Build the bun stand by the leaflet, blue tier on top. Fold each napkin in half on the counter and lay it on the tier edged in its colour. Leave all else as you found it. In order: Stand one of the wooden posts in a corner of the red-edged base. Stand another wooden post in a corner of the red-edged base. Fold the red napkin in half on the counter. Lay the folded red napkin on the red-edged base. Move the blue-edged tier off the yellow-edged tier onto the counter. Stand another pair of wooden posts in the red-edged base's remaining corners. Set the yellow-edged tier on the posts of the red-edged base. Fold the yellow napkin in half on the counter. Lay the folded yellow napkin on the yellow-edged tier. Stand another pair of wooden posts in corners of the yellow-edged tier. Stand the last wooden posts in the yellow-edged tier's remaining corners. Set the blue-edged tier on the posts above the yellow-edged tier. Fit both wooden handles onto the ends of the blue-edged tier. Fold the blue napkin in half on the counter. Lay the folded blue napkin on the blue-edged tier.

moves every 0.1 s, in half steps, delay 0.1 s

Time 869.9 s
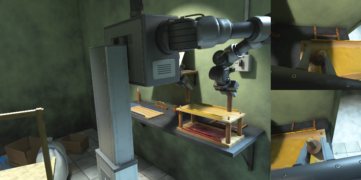C510 R638561523555564553570500429025e644477453 L595561585563571531545499411025e532479615

B500500522
R499498498 L501500498 B500500515
R501498498 B500500509
L501500498
R501500498
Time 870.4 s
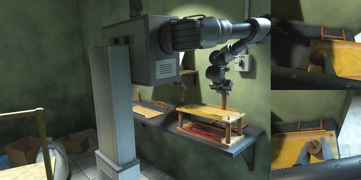C510 R636561530552564556574500432025e645477460 L589561589562571535550499413025e525479616

R499500498
hold
hold
R511500503 L510500506
R526500505 L522500511
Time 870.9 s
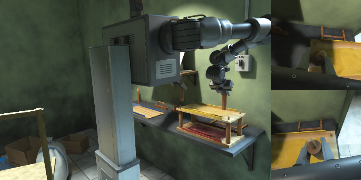C510 R636561530552564556574500432025e645477459 L590561590562571535549500413025e525479616

R545500506500502500500 L534500518
R557500509 L543500521500498500500
R561500512 L549500526
R563498512500502500500e506498469 L551500525
R563498512e504494478 L549498526
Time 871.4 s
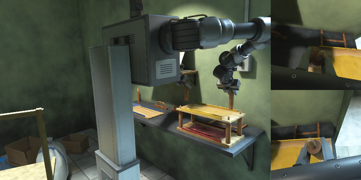C510 R652561532553565555572499431025e647478450 L602561596561571535550500414025e525481616

R561498512e504494484 L546500525
R551502511502502499500 L539502522500498500500
R539508508 L531508516
R524514506 L522512511
R514516505e500524494 L512516507
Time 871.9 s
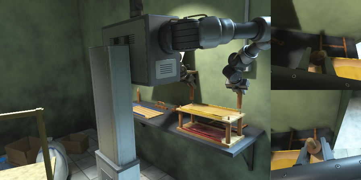C510 R662562535554564555572500430025e648479448 L610563600560571536551500414025e527482615

R505514503e500526492 L505514505
R502510501e500522492 L501510504
R501504502e503512495 L500504500
hold
hold
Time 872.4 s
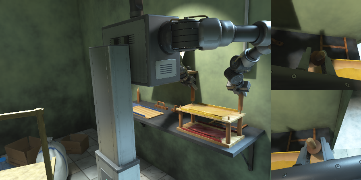C510 R663565535554564555572500430025e648483446 L611565601561571536551500414025e528484614

L500500500
hold
hold
hold
R499500502
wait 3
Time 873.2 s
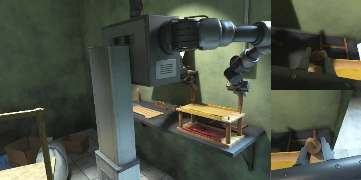C510 R663565536554564555572500430025e648483447 L611565601561571536551500414025e528484614

hold
L500500500
R500502500 L500502500
R500504500 L500506500
R498506501 L500506500
R498508501 L500508500
R500510500 L498508501
R500512500 L498510501
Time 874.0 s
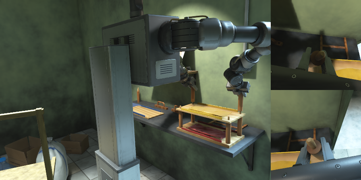C510 R663566536554564555572500430025e648484447 L611567601561571536551500414025e528485614

R499512498 L500510500
R500510500 L500512500
R500510500 L500512500
R500510500 L498512501
R498510501 L499510498
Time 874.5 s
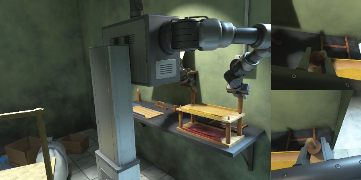C510 R663569536554564555572500430025e647486447 L611570601561571536551500414025e528488614

R498510501 L499510498
R499510498 L500508500
R499508498 L498508501e502500499
R499508498 L498508501e502500499
R500510500 L498510501e502502499
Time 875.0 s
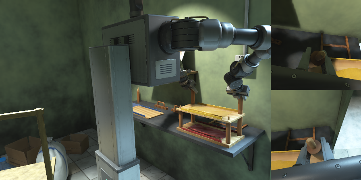C510 R663571536554564555572500430025e647488447 L611572601561571536551499414025e528488614

hold
L501510502
hold
hold
R500506500498500501513 L501506502500500500513
R500502500498500501525 L501504502500500500525
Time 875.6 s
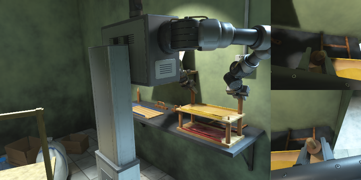C510 R663571536554564555571500430025e647488448 L611571601561570536551500414025e528488614

L501500502
R502498501
hold
hold
L500500500
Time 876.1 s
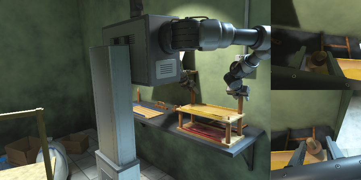C510 R663571536554564555572499430050e647488448 L611572601561571536551500414050e528488614

hold
hold
hold
hold
R492498492 L490498494
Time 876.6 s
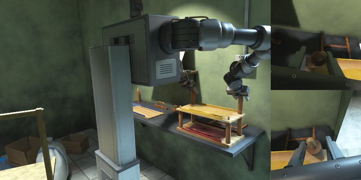C510 R663571536554564555571499430050e647488448 L611572601561571536551500414050e528488614

R485496483 L480496489
R477496475 L470496481
R469496469 L463496477
R465496464 L458496474
R463494464501500502497e502494479 L456494477500500500497
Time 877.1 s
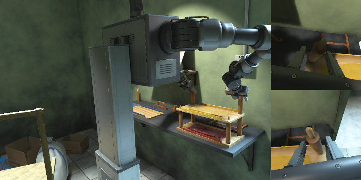C510 R657570529554564555571499430050e648488443 L604571597561570536551500414050e525488615

R454494477499498502497e501490498 L455494479501500502497
R442494491495496504500 L450494483499500502500
R425496506491494507500 L443494491497502505500
R414496520492492508497 L439494496e475486515
R409494525490490509500 L437494497497502505500
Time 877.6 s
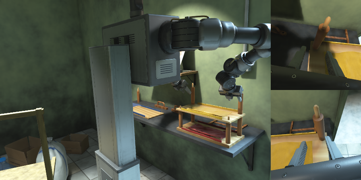C510 R641569528549568554574500433044e647486449 L591569593560572535550500414047e521487618

R411494524490490509500 L439494496497502505497
R429494520491494507500 L451496497
R447496512493496504500 L464496497499502502500
R473498507 L481498499
L494500500501500502500
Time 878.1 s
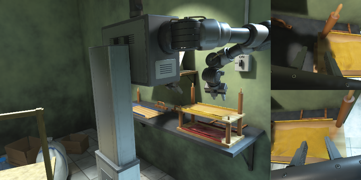C510 R625568532542574553578500437044e643483466 L579568592559574532549499413044e514485622

hold
hold
hold
hold
hold
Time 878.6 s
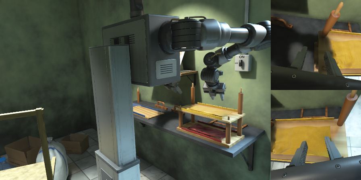C510 R625568532542574552578500437044e642483466 L579568592558574533549500413044e515485621

L497498503
hold
hold
hold
B500500502
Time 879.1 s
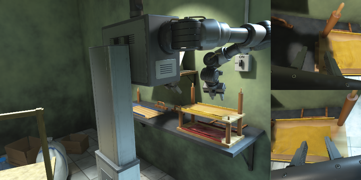C510 R625568532542574552578500437044e642483466 L579568592558574533549500413044e515484621

B500500507
B500500514
B500500521
B500500528
R497500503 B500500535
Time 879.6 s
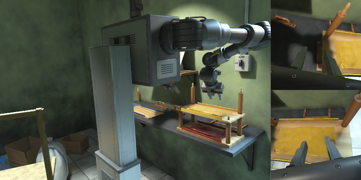C510 R621568539539574555582500442044e643483474 L572568597556574536554500416044e506484622

L498500501 B500500542
L496500501 B500500548
B500500553
B500500559
R498498501 B500500565
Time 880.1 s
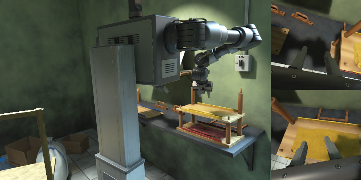C510 R609568558530574560590500456044e640483500 L551568607550574545567500426044e478484621

B500500569
L498500501 B500500574
R498500501 B500500578
B500500581
B500500582
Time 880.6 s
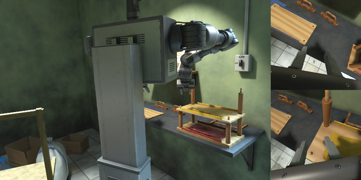C510 R582568584513574566598500481044e627483538 L513568615536574556584500446044e439485609

B500500584
R499500498500498500500 B500500585
B500500588
B500500586
B500500587
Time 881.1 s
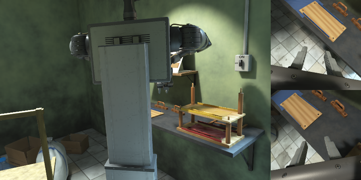C510 R544568604491574566599500514044e601484573 L469568612517574565597500475044e399485583

B500500585
B500500583
B500500580
B500500577
R502498499 B500500572
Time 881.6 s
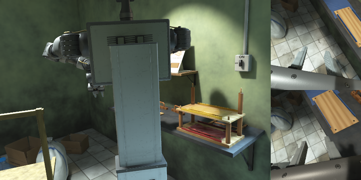C510 R498568610470574560589500546044e566484599 L424568594495574567600500508044e371485547

B500500568
B500500565
B500500560
B500500554
R502500499 B500500548
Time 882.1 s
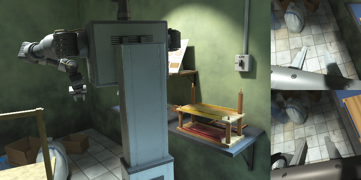C510 R469568607458574552577500564044e535483611 L400568575481574564596500529044e357485515

L502500501 B500500541
B500500535
R502500501500502500500 B500500528
R502500501 B500500522
B500500515
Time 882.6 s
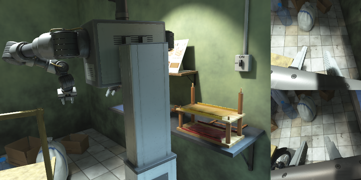C510 R451568601451574546569500573044e518483614 L388568560472574561591500542044e353485497

R504500501 L502498501
B502500501
B506500500
R501500502 B511500500
B516500499
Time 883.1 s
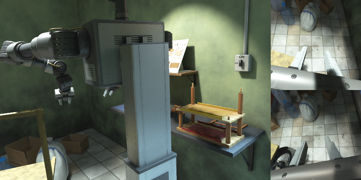C510 R449568601450574545567500574044e515483616 L386568559471574560590500544044e352484498

B522500499
B528500500
L499502502 B533500500
B537500500
B542500500
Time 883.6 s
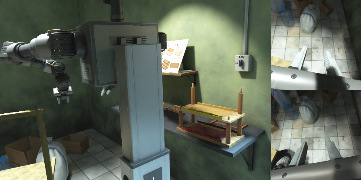C510 R441568613451574545567500574044e506483629 L378568571471574560590500544044e343485511

B547500500
B550500500
L499502502 B554500501
B558500501
R500500500 B562500500
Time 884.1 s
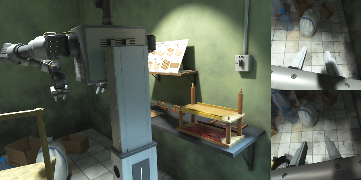C510 R426568635450574545567500574044e491483652 L363568593471574560590500544044e328485533

B564500500
B566500500
B569500500
B570500500
B572500501
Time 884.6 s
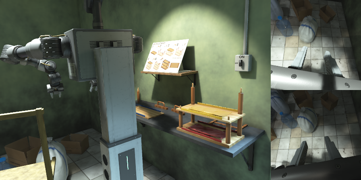C510 R406568664451574545567500574044e471483681 L343568622471574560590500544044e308485563

B573500501
B573500500
B573500500
B574500500
B573500500
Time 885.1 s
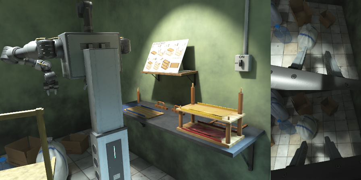C510 R384568697450574545567500574044e449483714 L321568654471574560590500544044e286485596

B571500500
B571500501
B568500501
B566500500
B563500500
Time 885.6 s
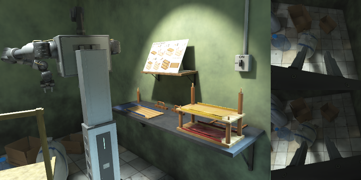C510 R363568728450574545567500574044e428483744 L300568686471574560590500544044e266485626

B561500500
B557500500
B554500500
B549500500
B545500500
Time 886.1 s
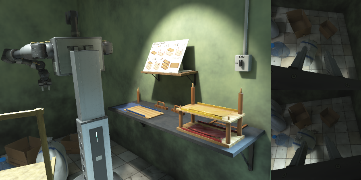C510 R346568753450574545567500574044e411483769 L283568711471574560590500544044e249485651

B540500500
B536500501
B530500501
B525500500
B520500500
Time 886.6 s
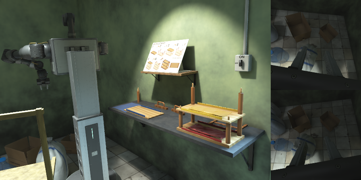C510 R334568771450574545567500574044e401483784 L271568728471575560590500544044e239485665

B516500500
B510500500
hold
B501500496
B500500490
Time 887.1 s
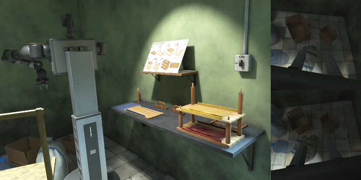C510 R332568774451574545567500574044e399483788 L269568732471575560590500544044e236485670

B500500482
B499500474
B500500465
R503500503 L503500503 B500500458
R504500501 B500500452
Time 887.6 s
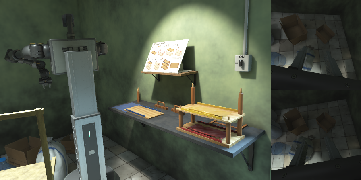C510 R343568778455574549573500568044e414483786 L277568742476574562593500536044e240485685

B500500446
L502498499 B500500439
B500500433
B500500428
L502500501 B500500425
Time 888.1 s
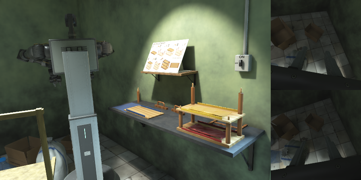C510 R373568784467574558586500550044e445483775 L301568763490574566599500514044e252485717

B500500421
R503498497 B500500420
R501498498e498494501 B500500416
Re496492501 B500500414
B500500414
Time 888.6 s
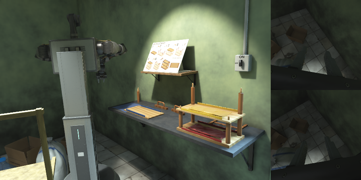C510 R414568781485574565597500523044e480483751 L339568782510574566599500485044e280485753

B500500415
B500500415
B500500418
B500500419
B500500422
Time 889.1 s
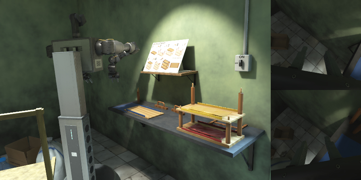C510 R454568765506574567600500492044e507482717 L383568790530574560589500455044e317485780

B500500428
B500500431
B500500437
B500500442
B500500449
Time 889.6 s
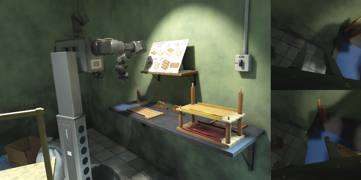C510 R484568741524574563594500465044e521482685 L422568785545574549574500433044e351485792

R498500501 B500500455
L496500501 B500500463
B500500471
R497500503 B500500478
B500500486
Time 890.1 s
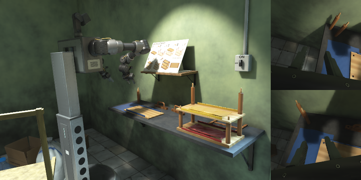C510 R495568728531574559589500454044e524482667 L438568779551574543565500424044e370485795

L496500501
hold
hold
R498498501
hold
